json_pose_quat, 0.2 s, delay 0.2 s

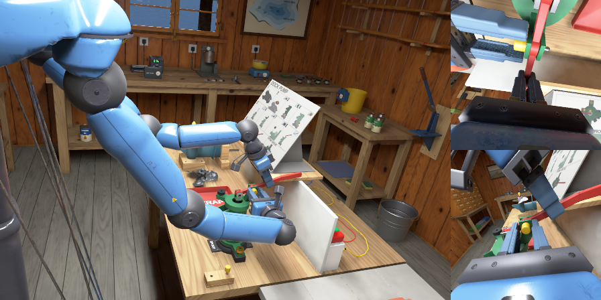R 628 -151 1016, 34 94 0, 94 -34 0, 27. L 691 -149 1040, 46 -17 -87, 36 93 0, 10. Base. Camera -136 -884 1623, 59 70 -40, 79 -60 11
{"right": {"position": [0.628, -0.151, 1.016], "rotation": [0.406, -0.579, -0.407, -0.578], "gripper": 0.027}, "left": {"position": [0.691, -0.149, 1.040], "rotation": [0.250, 0.175, 0.951, -0.046], "gripper": 0.010}, "base": [0.000, 0.000, 0.000]}

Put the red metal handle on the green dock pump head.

{"right": {"position": [0.626, -0.158, 1.016], "rotation": [0.404, -0.579, -0.409, -0.577], "gripper": 0.034}, "left": {"position": [0.691, -0.148, 1.041], "rotation": [0.251, 0.175, 0.951, -0.046], "gripper": 0.000}}
